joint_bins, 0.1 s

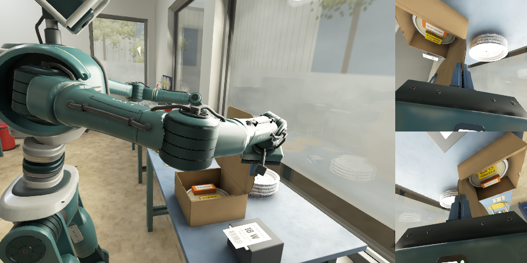R joints 79 42 -85 75 104 -61 -43, 590 -170 216, 19 50 -85, -94 34 -1, 2. L joints 71 45 -75 75 111 -56 -53, 592 171 224, 24 -66 -71, 94 33 0, 2. Torso joints 486. Base. Camera 184 -757 527, 32 91 -26, 95 -32 6

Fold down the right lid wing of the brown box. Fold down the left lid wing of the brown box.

130 132 123 140 117 136 154 1 129 134 123 144 113 141 155 0 128 128 128 128
